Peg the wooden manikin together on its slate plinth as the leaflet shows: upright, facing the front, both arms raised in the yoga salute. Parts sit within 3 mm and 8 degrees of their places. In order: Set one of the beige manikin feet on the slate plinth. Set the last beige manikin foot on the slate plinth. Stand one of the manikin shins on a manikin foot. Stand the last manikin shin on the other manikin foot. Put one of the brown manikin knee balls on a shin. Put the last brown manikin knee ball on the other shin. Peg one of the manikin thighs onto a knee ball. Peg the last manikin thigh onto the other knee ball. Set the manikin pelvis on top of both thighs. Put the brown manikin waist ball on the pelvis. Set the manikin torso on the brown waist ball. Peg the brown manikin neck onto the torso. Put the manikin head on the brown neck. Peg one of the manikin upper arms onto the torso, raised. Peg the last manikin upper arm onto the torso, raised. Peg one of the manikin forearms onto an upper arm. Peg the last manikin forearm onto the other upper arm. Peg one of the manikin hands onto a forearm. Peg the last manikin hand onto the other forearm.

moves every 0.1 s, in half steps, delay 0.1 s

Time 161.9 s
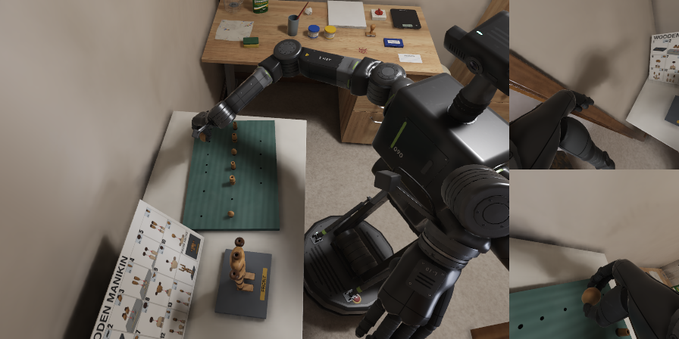C557 R445726442496600504427494568024t515527624i524566625m506566625r490543556l478542551e524662476 L546627276500600500558500581096t515512623i521394624m504394625r487393622l472396602e617618258

R501458394500486500500t500515496
R503458391500482500500
R504458393499482498500
R506460392499480498500
R507462394500480500500e475482437
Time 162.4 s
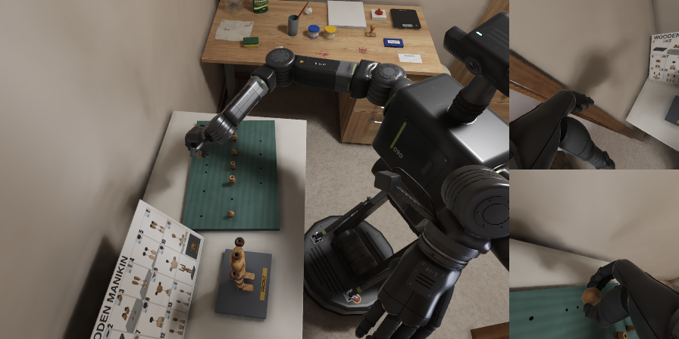C557 R444716414496600503418495557024t514527624i524565625m506566625r490543556l478542551e517661462 L546627276500600500558500581096t515512623i521394624m504394625r487393622l472396602e617618258

R511462392500478500500
R511460392500478500500
R516464394500476500500
R519464394500476500500
R523462394500476500500
